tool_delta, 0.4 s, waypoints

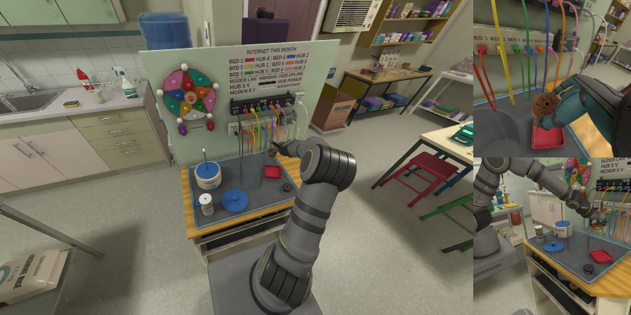R 196 572 638, -44 85 30, 56 0 83, 33, tips 12 7 105, 12 68 105, 6 38 52. Base. Head -18 44. Camera 766, 0 69 72, 100 0 0

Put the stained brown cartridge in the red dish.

R425530576501500499485t500511500i502489499m500500500 B500500500 E501500
